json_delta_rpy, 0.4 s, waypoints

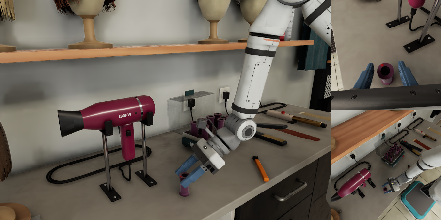R 424 -375 57, 73 -25 -63, -33 -94 -1, 50. Camera 770 121 440, -49 -83 -28, -86 51 -2

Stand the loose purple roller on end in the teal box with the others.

{"arm": {"position": {"x": 0.1, "y": 0.0, "z": -0.1}, "rotation": {"roll": -0.2, "pitch": 0.4, "yaw": 0.0}, "grip": 0.24}}
